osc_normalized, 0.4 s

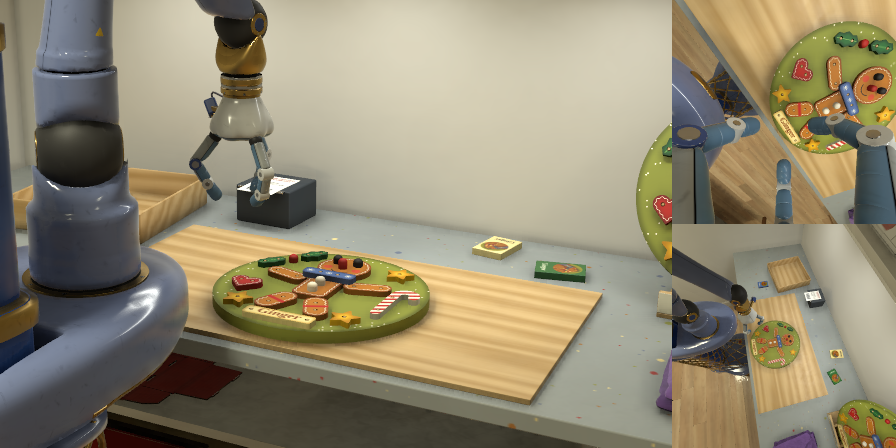R 337 -72 200, 0 0 -100, 51 -86 0, 59, tips 0 -38 140, 33 19 140, -33 19 140. Base. Camera -1009 -859 650, 86 41 -30, 43 -90 2

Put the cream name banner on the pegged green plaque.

done
